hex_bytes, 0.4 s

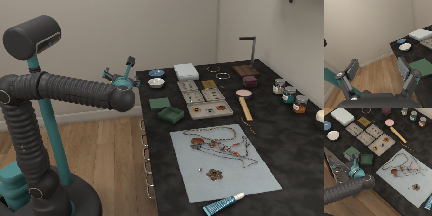R -175 423 1009, -15 7 99, 91 40 11, 96. Camera 616, -3 49 87, 100 5 0

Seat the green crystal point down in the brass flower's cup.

7D183581F8247626FC000
